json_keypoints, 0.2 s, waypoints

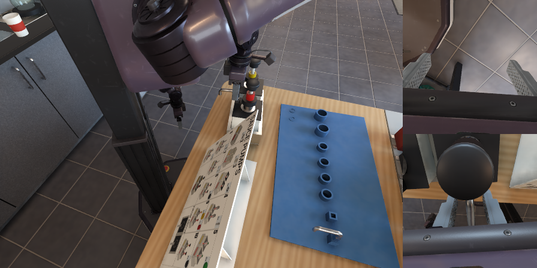R 266 9 981, 0 0 -100, -39 -92 0, 36. L 60 331 543, 0 0 -100, 0 100 0, 110. Base. Camera 58 -538 1478, 9 62 -78, 98 -19 -3
{"right": {"points": [266.1, 8.2, 1101.1, 277.1, 34.2, 981.2, 255.5, -17.0, 981.0]}, "left": {"points": [60.5, 330.7, 663.4, 60.2, 395.6, 543.3, 60.2, 265.6, 543.4]}, "base": [0.0, 0.0, 0.000]}

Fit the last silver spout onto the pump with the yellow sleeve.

{"right": {"points": [265.3, 9.0, 1108.7, 276.4, 33.8, 988.5, 254.9, -17.4, 988.8]}, "left": {"points": [60.3, 330.6, 663.3, 60.2, 395.6, 543.3, 60.2, 265.6, 543.3]}, "base": [0.0, 0.1, 0.000]}
